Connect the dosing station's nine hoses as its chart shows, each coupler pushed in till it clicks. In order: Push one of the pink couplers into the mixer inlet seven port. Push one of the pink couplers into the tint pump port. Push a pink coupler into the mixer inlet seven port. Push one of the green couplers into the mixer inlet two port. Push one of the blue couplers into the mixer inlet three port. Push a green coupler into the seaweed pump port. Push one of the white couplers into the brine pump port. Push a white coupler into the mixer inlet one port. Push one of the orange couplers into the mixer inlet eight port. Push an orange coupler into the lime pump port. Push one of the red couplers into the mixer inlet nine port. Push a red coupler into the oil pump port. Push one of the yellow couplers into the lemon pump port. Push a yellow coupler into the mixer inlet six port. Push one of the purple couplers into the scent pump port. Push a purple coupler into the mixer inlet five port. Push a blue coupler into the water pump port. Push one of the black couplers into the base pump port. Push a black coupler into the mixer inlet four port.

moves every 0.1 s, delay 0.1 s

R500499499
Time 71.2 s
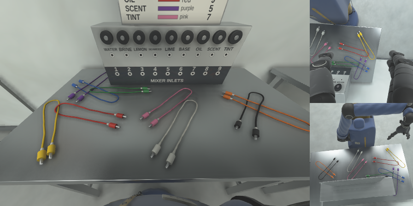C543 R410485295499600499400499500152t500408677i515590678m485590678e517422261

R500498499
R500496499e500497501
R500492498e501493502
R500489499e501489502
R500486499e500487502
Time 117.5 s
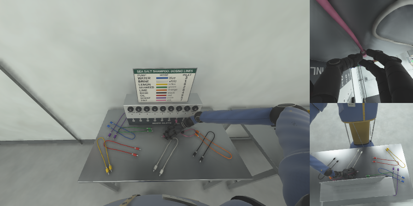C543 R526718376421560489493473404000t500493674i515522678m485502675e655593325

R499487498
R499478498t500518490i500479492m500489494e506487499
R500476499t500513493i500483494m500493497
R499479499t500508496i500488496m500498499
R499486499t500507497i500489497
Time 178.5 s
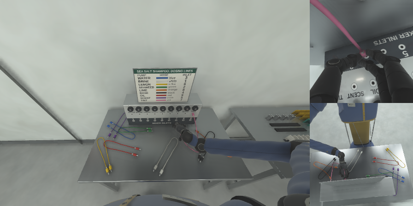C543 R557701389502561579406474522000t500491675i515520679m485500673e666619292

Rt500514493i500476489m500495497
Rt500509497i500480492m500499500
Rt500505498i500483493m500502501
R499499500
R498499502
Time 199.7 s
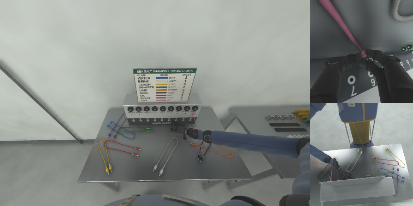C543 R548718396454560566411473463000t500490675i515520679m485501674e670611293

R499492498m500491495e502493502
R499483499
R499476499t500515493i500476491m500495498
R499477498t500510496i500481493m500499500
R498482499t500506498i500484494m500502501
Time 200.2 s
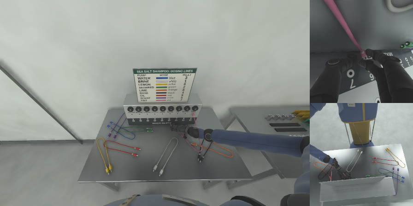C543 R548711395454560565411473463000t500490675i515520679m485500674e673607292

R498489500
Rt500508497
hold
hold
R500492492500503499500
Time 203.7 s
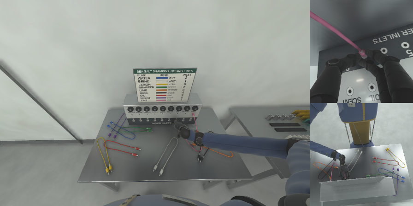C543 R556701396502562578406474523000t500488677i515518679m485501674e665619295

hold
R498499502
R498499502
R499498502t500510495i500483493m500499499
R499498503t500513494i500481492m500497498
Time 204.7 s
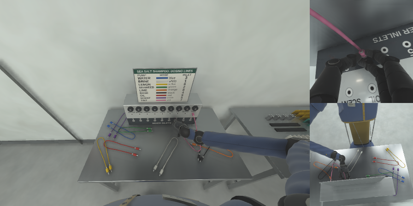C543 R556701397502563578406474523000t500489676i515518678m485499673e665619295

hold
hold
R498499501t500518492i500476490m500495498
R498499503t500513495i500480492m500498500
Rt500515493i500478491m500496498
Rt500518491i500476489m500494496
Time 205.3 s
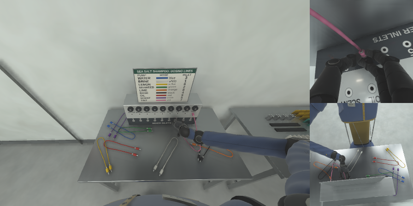C543 R556701398502562578406474523000t500488676i515518678m485500674e664619296

Rt500521489i500474488m500492495
R499499500t500522489m500492496
Ri500473488m500492496
R499499501
R499499503
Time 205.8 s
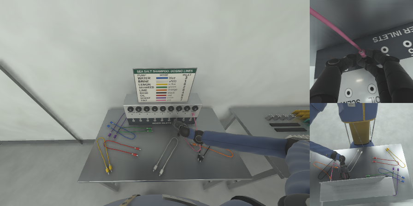C543 R556701398502562578406474523000t500489676i515518678m485499673e664619296

hold
hold
R498499503
R498499505
hold
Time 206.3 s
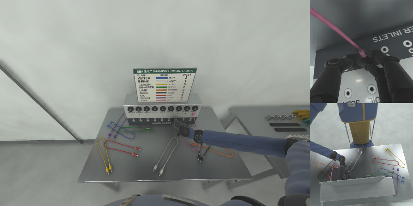C543 R556702399502563578406474523000t500489676i515517678m485499673e664619296

R499499504
hold
hold
R499499505
R499499507
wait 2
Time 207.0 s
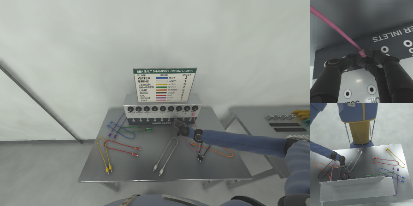C543 R556701400502563578406474523000t500489676i515516678m485499673e664620297

Rt500523487i500479492
hold
Rt500518491i500484494m500494497
R499500500t500506498i500494498m500498499
R498499498t500499500i500501500m500501500
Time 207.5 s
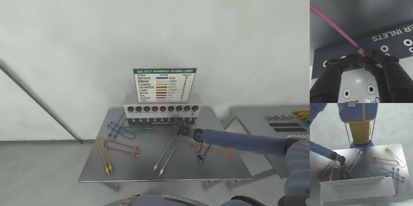C543 R556701401502563578406474523000t500490675i515515678m485499673e664619297

R498499497501500499500t500497500i500502500m500502500
R498500496t500496500i500503500m500503500
R498500494t500496500i500503499m500504500
R498500492501501500500t500486501i500511500m500517503
R498500492502501500500t500485501i500508501m500520504
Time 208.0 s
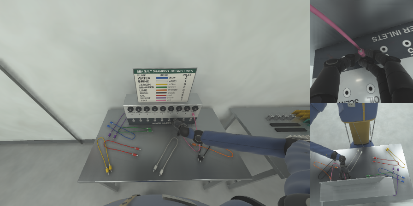C543 R555701399502562578406475523004t500485676i515519677m485503673e664619296

R497500492502501500500i500504501m500517504
R497500492t500497500i500499500m500510502
R498500494501501500500t500501500m500505501
Rt500502500
hold
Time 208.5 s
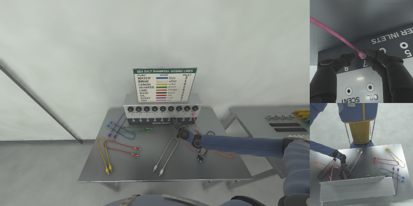C543 R555702395503560580407474524028t500473677i515525678m485523678e663621297

Rt500501500
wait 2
R499499500
R499499501
R499499501
R499500501
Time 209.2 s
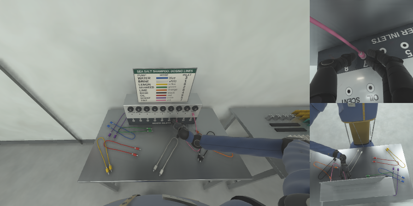C543 R555702396503560580407474524027t500474677i515525678m485524678e662621297

hold
R499499499
Rt500504500i500496500m500497500
Rt500505500i500495500m500496500
Rt500505500m500496500
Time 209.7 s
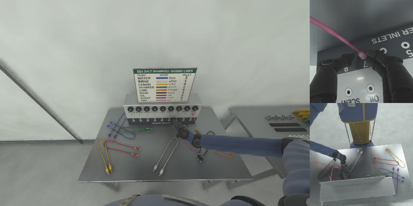C543 R555702397503560580407474524024t500476677i515523678m485523678e662621297

Rt500505500i500495500m500496500
Rt500505500i500495500m500496500
Rt500505500i500495500m500496500
Rt500505500i500495500m500496500
Rt500499500i500495500m500496500
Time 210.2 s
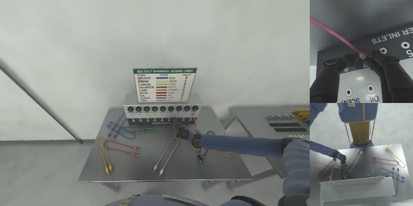C543 R555702397503560580407474524009t500484677i515515678m485516678e662621297

Rt500499500i500495500m500496500
Ri500501500m500496500
Ri500501500m500496500
Rm500496500
Rm500495500
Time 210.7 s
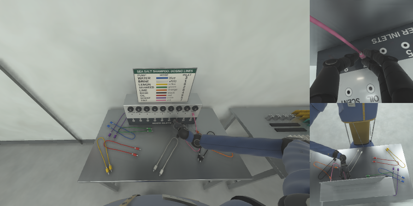C543 R555702397503560580407474524007t500482677i515514678m485511678e662621297

Rt500506498i500496499m500497499
hold
Rt500506498i500495498
R499499500m500499499
R499499502
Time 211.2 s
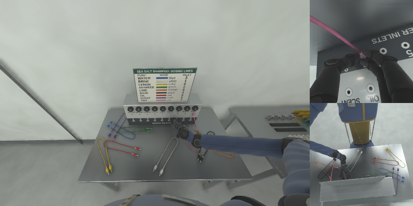C543 R555702397503560580407474524002t500485676i515512678m485507677e662621297

R499498503
R499498505
R499499507
R499499509501500500500
R499498510i500497500
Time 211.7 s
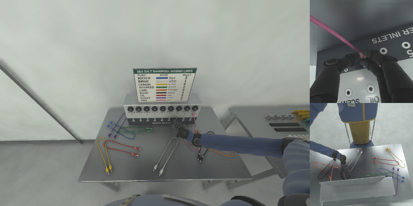C543 R555702398503561579406474524001t500485676i515511677m485507676e662621298

R498499509
R499499510
R499499510
hold
hold
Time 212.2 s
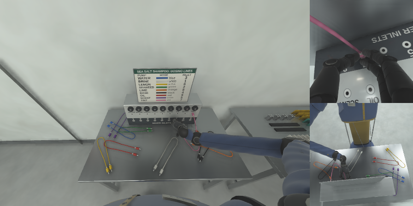C543 R555702400503561579406474524002t500484676i515511677m485507676e662621298

R500499506t500503499i500499500
R500499503t500501500i500500501e501496502
R499499501t500498500i500501500m500502500
R499499500t500497500i500503500m500503500
R499499499t500496500i500505500m500505500
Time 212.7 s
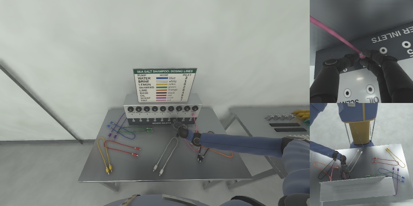C543 R555702398503561580406474524005t500482676i515512677m485508676e662621298

R499498497t500492500i500511501m500513501
R499497493t500490500i500514501m500514501
R499496489t500495500i500510501m500511501
R499495485t500499501i500504501m500506501
R499494482t500496501i500505501m500508501
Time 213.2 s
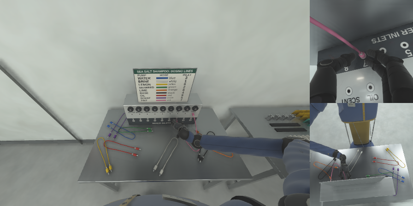C543 R555701394503560580407474524028t500473676i515525678m485523678e663620297

R499496483t500487500i500512500m500515500
R499498487t500483500i500517500m500519500
R499499490m500514500
R499498490t500493500
R499497489
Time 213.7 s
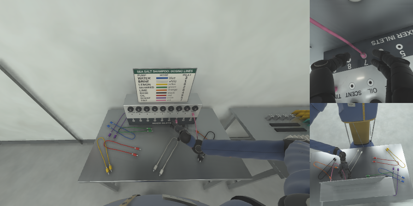C543 R555700388503560580406474524061t500457677i515541678m485541678e663620296

R498497488
R498496487
R498495486e502498500
R499493485
R498492483
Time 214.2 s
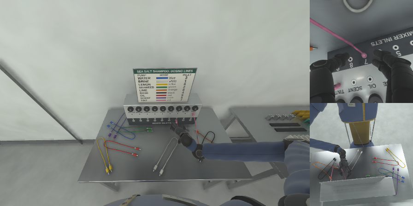C543 R555698381503560580406473524064t500456677i515542678m485542678e663621296

R497489479
R498487475t500504500i500496500m500496500
R498483469500499499500t500505500i500495500m500495500
R496482466500498498500t500505500i500495500m500495500
R490488474501497497500t500505500i500495500m500495500e488519498
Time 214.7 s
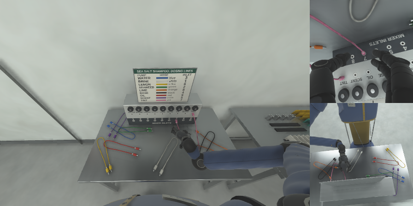C543 R554691367501561579406474521056t500460677i515538678m485538678e662626293

R484494485501497496500t500505500i500495500m500495500
R480497491500496496500t500505500i500495500m500495500e482525497
R479497492500496496500t500505500i500495500m500495500e485531482
R472500496500495496500t500505500i500495500m500495500e480540474
R459504503501492494500t500505500i500495500m500495500e471545475
